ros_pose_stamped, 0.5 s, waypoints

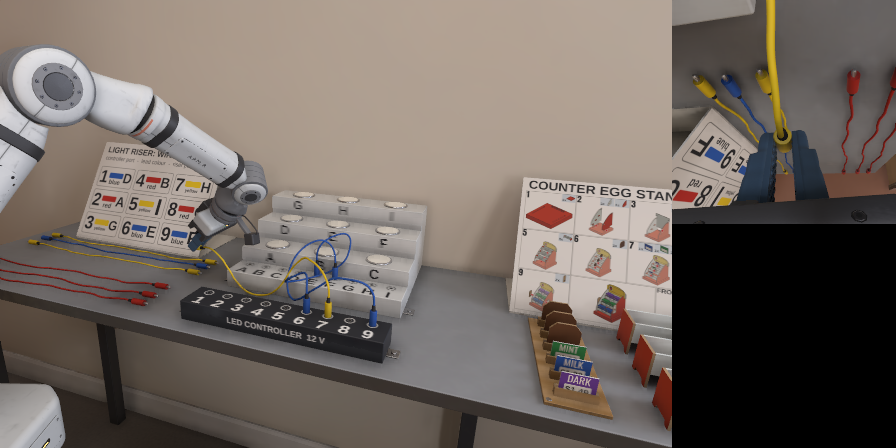R 305 512 94, -59 37 -72, -45 -89 -8, 12. Base. Camera 584 -418 427, 4 96 -29, 100 -3 3
pose: {position: {x: 0.3054, y: 0.5115, z: 0.0937}, orientation: {x: -0.904, y: 0.202, z: 0.355, w: 0.124}}
gripper: {position: 0.0117}
base: {forward: 0.0000, left: 0.0000, turn_left: 0.000}

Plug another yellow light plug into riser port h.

pose: {position: {x: 0.4205, y: 0.4800, z: 0.1947}, orientation: {x: -0.969, y: -0.029, z: 0.175, w: 0.170}}
gripper: {position: 0.0000}
